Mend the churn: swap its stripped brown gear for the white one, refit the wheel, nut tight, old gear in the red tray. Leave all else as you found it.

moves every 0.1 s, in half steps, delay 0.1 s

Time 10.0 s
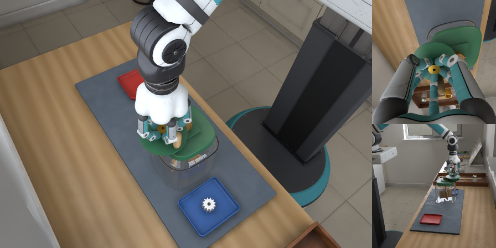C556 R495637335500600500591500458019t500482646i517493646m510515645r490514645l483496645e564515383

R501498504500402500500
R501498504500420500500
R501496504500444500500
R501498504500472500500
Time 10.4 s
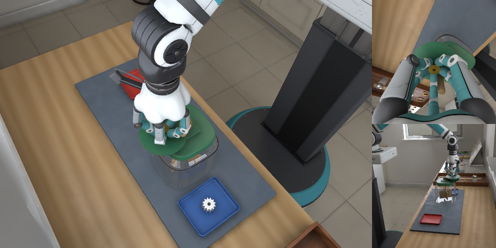C556 R495637335500600500596500527019t500482646i517493646m510515645r489514645l483496645e564515383

Ri482512488l517496492
hold
hold
Rt500509495i487507493m495488493r508493495l511499495
R499498504500502500500t500502499i497502499m499497499r502498499l503500499
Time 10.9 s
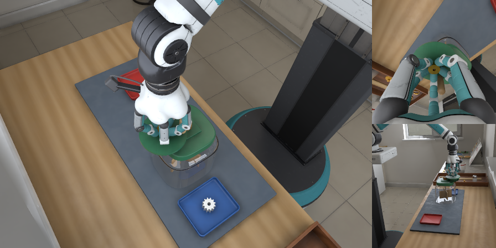C556 R495637335500600500592500539019t500482646i517493646m510515645r489514645l483495645e564515383

R499498504500504500500t500499500i501500500m500501500r500501500l499500500
R501498504500510500500
R501498504500524500500t500499499i501500499m501500499r500500499
R501498504500542500500i501500499m501500499r500500499l500499499
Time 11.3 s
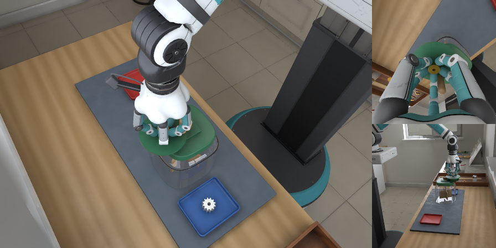C556 R495637335500600500594500533023t500480646i519492646m511517646r488515646l481496646e564515383

R501498504500570500500t500497500i503500500m502503500r498502500l498498500
R500498502500594500500t500497500m502503500l498498499
R500498502500604500500m501502500r498502499l498498499
R500498502500606500500r500501500l499499500
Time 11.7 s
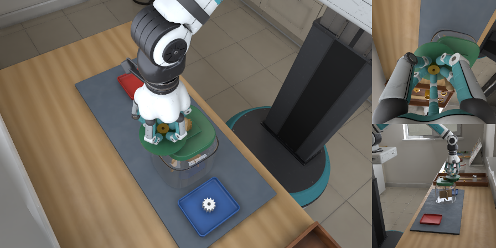C556 R495637336500600500597500476028t500477646i521492646m513518645r487517646l479494645e563515383

R500498502500604500500m499500500
R500498502500602500500l501500500
R502498502500602500500r500499500
R502498502500600502500
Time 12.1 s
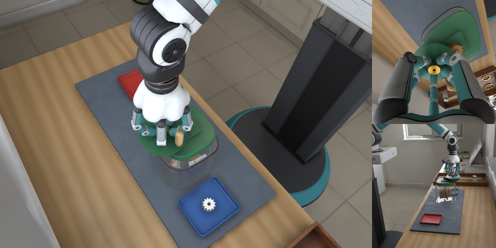C556 R495637336500600500552500414029t500477646i521492646m513518645r487518645l478494645e563515383

R500498502500600502500
R500498502500602500500
R500498502498602500500m499501501
R500498502498600500500
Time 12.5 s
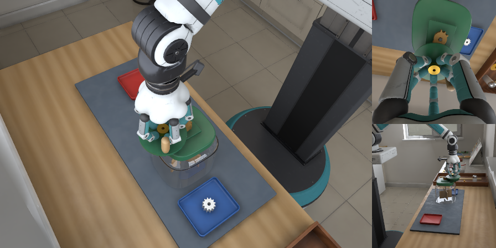C556 R495637335500600500478500403029t500477646i521492646m513518645r486517645l479494645e564515383

R500498502500600500500
R500498502500602500500
R500498502500602500500
R501498504500604500500
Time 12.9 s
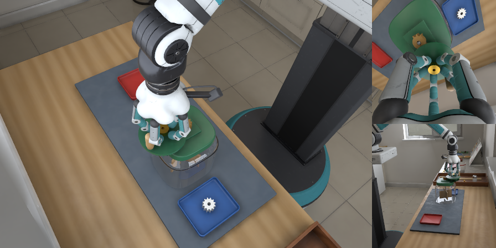C556 R495637335500600500416500446029t500477646i521492646m513518646r486517645l479494645e564515383

R501498504500606500500m499501499
R501498504498606500500
R500498502498606500500
R501498504500606500500m499501500
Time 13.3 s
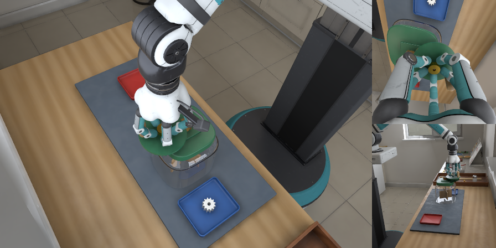C556 R495637335500600500403500522028t500477646i521492646m512518645r486517645l479494645e564515383

R501498504500606500500
R500498502500606500500
R500498502500606500500
R501498504498606500500
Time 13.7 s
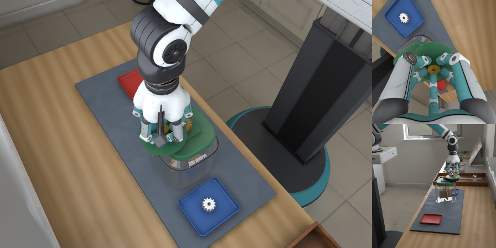C556 R495637335500600501449500586028t500477646i521492646m512518645r486517645l479494645e563515383

R503498504498606500500
R503498504500606500500
R500498502500594500500
R500498502500574500500
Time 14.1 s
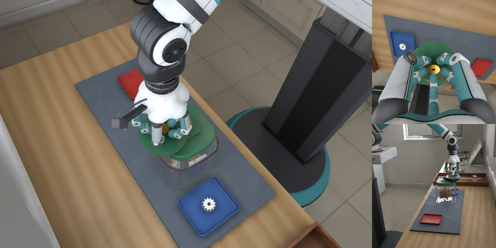C556 R495637335500600500525500597028t500477646i521492646m512518645r486517645l479494645e563515383

R501498504500548500500
hold
Rm500501501
R502498502
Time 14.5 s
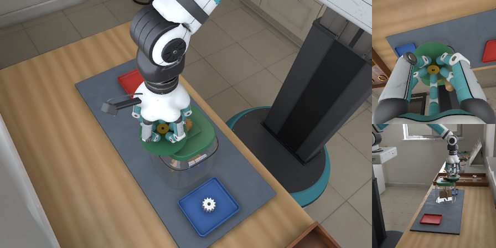C556 R495637336500600500552500586029t500477646i521492646m512518646r486517645l479494645e563515383

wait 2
Rt500500501i500501501m500500501r500501501l498499502
R500498502500498500500t500503501i497502501m498497501r502499501l501500502
R500498502500496500500m498496500l502500501
R500498502500490500500t500505500i495502500m497495500r503497501l504501500
R500498502500476500500t500505500r503496500l505502500
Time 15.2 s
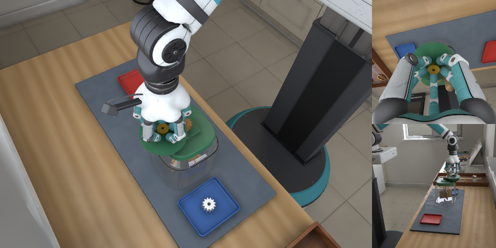C556 R495637335500600500550500587026t500479647i520494647m512517647r487517646l479493647e563515383

R503498504500458500500t500504498i494502497m497495497r503496498l505502498
R503498504500430500500t500507495i489503493m493490493r507491493l511504494
R503498504500406500500t500510494i485504491m491487491r509489491l513505492
R500496502500396500500t500511494i484504491m490487491r510488491l514505491
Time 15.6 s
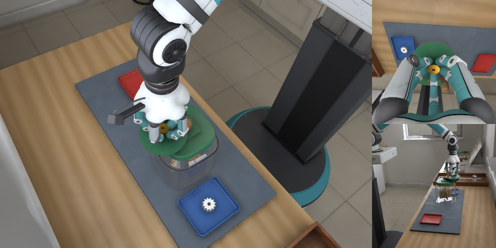C556 R495637335500600500519499598021t500480647i518495647m511515646r489515646l482494646e563515383

R500496502498394500500t500513493i482505489m489486489r511488490l516506490
R503496504498394500500t500514492i480505488m488484488r512486489l517506489
R501496504500394500500
R501496504500394500500
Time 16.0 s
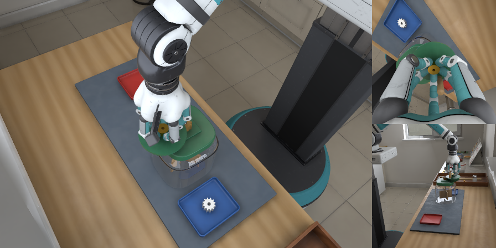C556 R495637335500600500443500582020t500481646i517495646m510514646r489514645l483494645e564515383

R503494504500394500500r512487490
R503494504500394500500
R501494504502394500500
R501494504502394500500
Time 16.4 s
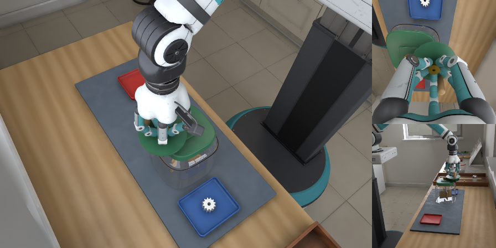C556 R495637335500600500401500516020t500482646i517495646m510514646r489514645l483494645e564515383

R501494504500394500500
R501494504500396500500
R501494504500398500500
R501494504500398500500
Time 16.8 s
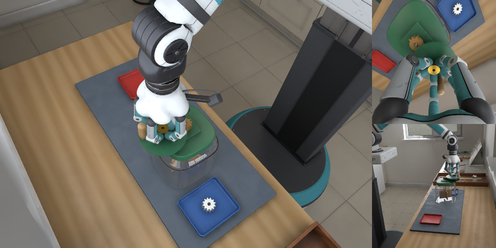C556 R495637335500600500420500441020t500482646i517495646m510514646r489514645l483494645e564515383

R501494504500398500500t500513493i480504488r513487490
R501494504502398500500
R501494504502400500500
R501494504500400500500
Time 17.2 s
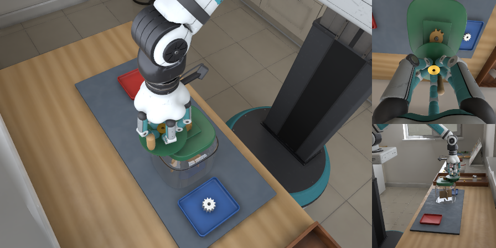C556 R495637335500600500484500401020t500482646i517495646m510514646r489514646l483495645e564515383

R501494504500398500500
R501494504500398500500
R501494504500400500500
R501494504498398500500i481504488m487484488r514487489l518505489
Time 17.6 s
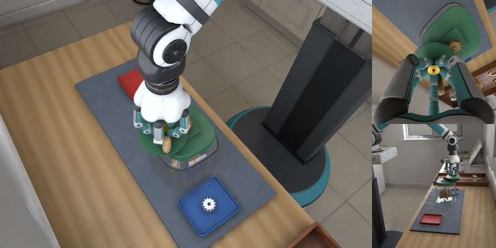C556 R495637335501600500557500418020t500482646i517495646m510514646r489515646l482495645e564515383

R501494504498396502500
R501494504500394502500
R500494502500394500500
R500494502500406500500
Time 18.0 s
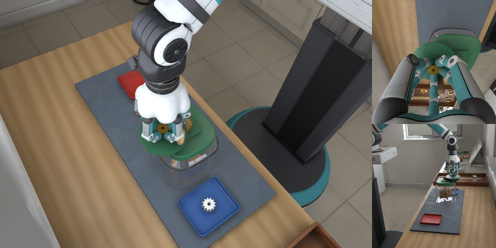C556 R495637335500600500598500482020t500482646i516495646m510514646r489515646l482494646e564515383

R500494502500426500500
R500494502500452500500t500511494i484503491m489487490r512489491l515505491
R501494504498478500500t500509495i487502493m491489492r510492493l512504493
hold
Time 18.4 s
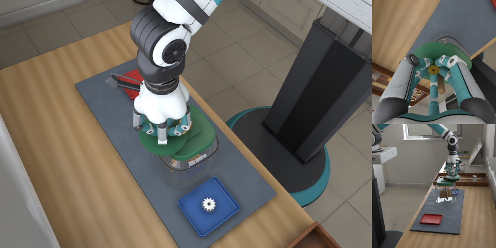C556 R495637335501600500593499537020t500481646i517495646m510514646r489515646l483494646e563515383

Ri486502492r511491492
Rt500510495l513504493
Rt500511494i484503491m489487490r512489491l515505491
R500494502t500513493i482504490m488485489r513487490l517505490
R500492502i481504489m488485488r513486489l518506489
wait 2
Rt500507497i490502495m493492495r507493495l510503495
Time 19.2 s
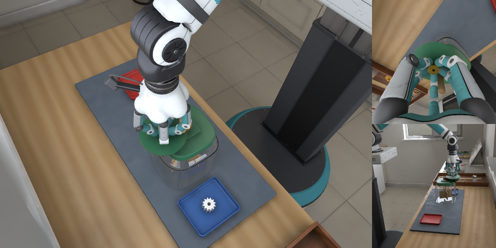C556 R495637336500600500592500539020t500481646i516495646m510514646r489515646l482494646e564515383

R500492502500502500500t500499500i500500501m500500501r501500500l500499500
R500492502500506500500i501500500m500501500r500501500
R501492504500510500500r500501500l499500500
R501496504500524500500t500499500i500500499m500500499
R503500504500542500500i501499499m500500499r500500499l499500499
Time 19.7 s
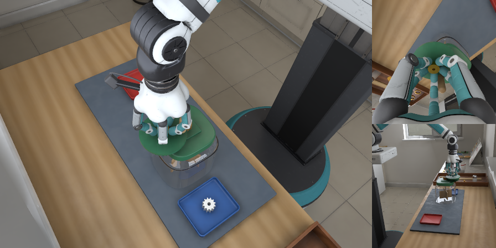C556 R495636335500600500594500535024t500480646i518494647m511516647r488517646l481494646e564515383

R502500502500570500500t500497500i503499500m502502499r498502499l497499499
R500498502500594500500i503499500m502503499l497498499
R500498502500604500500m501502500l498499500
R501498504500606500500i502499500m501502501
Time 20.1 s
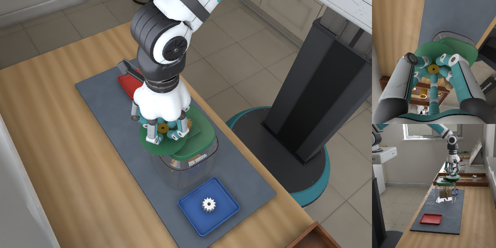C556 R495636335500600500599500486028t500477646i520493646m513517646r487518645l478493645e564515383

R502498502500606500500m500502501
R502498502500606500500i501500500m500502500l501500500
R502498502500604500500
R500498502500606500500
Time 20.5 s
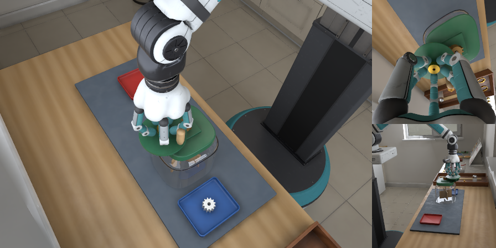C556 R495636336500600500558500419030t500477646i522493646m514518646r486519646l477493646e564514383

R500498502500606500500m499502500
R500498502500606500500
R500498502500606500500
R500498502500606500500
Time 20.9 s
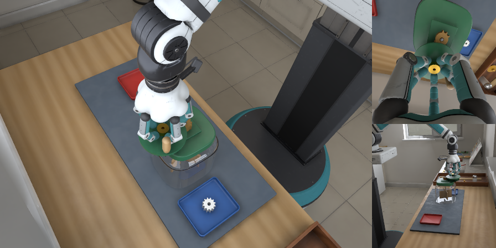C556 R495636336500600500482500402031t500477646i522493646m514519646r486519646l478493646e564514383

R500498502500606500500
R500498502500606500500
R501498504498606500500m499500500
R501498504498606500500
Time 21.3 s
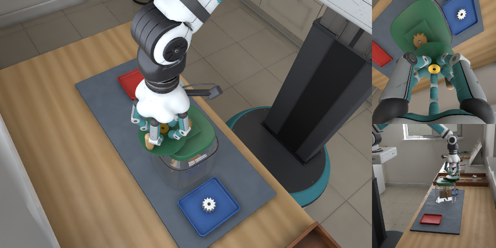C556 R495636335500600501417500445031t500477646i522493646m514519646r486519646l478493646e564515383

R501498504500606500500
R500498502500604500500
R500498502500604500500
R501498504500606500500
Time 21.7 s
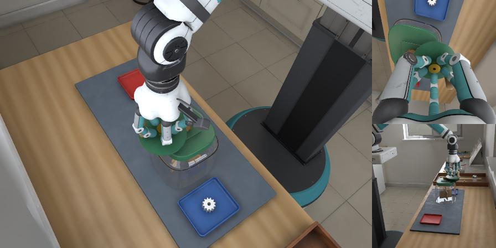C556 R495636335500600500402500521031t500477646i522493646m514519646r486519646l478493646e564515383

R501498504500606500500m499500501
R501498504500606500500
R503498504500606500500
R503498504500606500500
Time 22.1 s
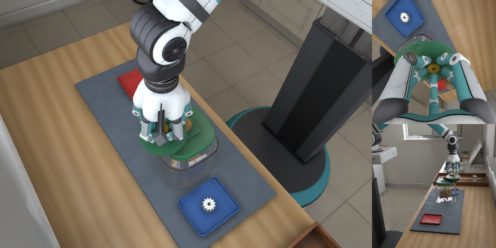C556 R495636335500600501448500585030t500477646i522493646m514519647r486519646l478493646e564515383

R501498504498606502500
R500498502500602502500m499501499
R502498502500584500500
R502498502500562500500
